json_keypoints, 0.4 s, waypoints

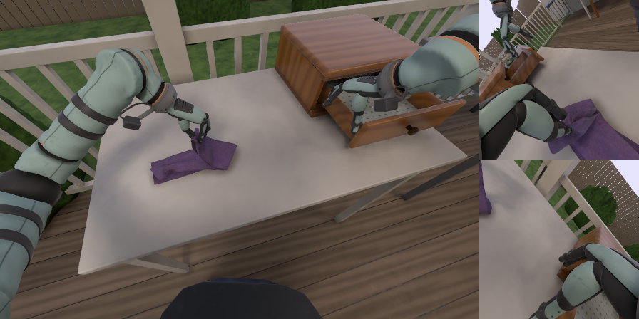R 545 -219 944, 0 0 -100, 92 40 0, 81, tips 12 -10 103, 18 88 104, 4 90 105. L 518 122 884, 0 0 -100, -12 99 0, 0, tips 11 -30 105, 18 -40 105, 2 -40 105. Base. Head 2 41. Camera 208 3 1245, 56 3 -83, 4 -100 -1
{"right": {"points": [544.5, -218.8, 1063.7, 498.5, -238.5, 943.6, 590.9, -198.7, 943.8], "thumb": [12.4, -10.3, 103.3], "index": [17.5, 88.4, 104.5], "middle": [3.6, 89.7, 105.5]}, "left": {"points": [517.7, 122.7, 1004.3, 516.5, 132.0, 884.3, 519.0, 112.2, 884.4], "thumb": [11.0, -30.0, 104.6], "index": [18.3, -40.2, 104.9], "middle": [2.1, -40.3, 105.5]}, "base": [0.0, 0.0, 0.000], "head": [0.038, 0.714]}

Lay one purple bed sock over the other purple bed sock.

{"right": {"points": [544.4, -218.6, 1063.8, 498.4, -238.3, 943.7, 590.9, -198.6, 943.9], "thumb": [12.5, -10.2, 103.7], "index": [17.5, 89.5, 104.4], "middle": [3.7, 89.2, 105.3]}, "left": {"points": [503.0, 178.0, 961.7, 499.2, 187.6, 841.7, 506.6, 169.0, 841.6], "thumb": [16.2, -58.7, 91.0], "index": [15.0, -22.5, 95.2], "middle": [4.7, -30.3, 99.5]}}
